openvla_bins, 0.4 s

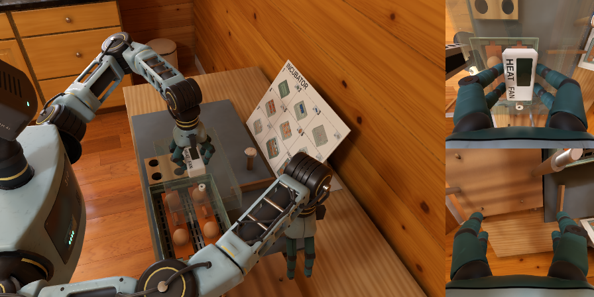R 150 211 802, 0 74 68, -12 -67 73, 112, tips 19 -66 131, 19 66 131, -19 66 131, -19 -66 131. L -82 28 1013, 4 69 72, 96 -24 17, 41, tips 19 29 130, 19 -29 131, -19 -29 131, -19 29 131. Base. Camera 925, 0 -74 -68

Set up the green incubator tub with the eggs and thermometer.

128 128 128 128 128 128 255 128 128 128 128 128 128 128 128 128 128 128 128 121 172 101 128 129 127 61 128 128 128 128 128 128 128 128 128 128 128 128 128 128 128
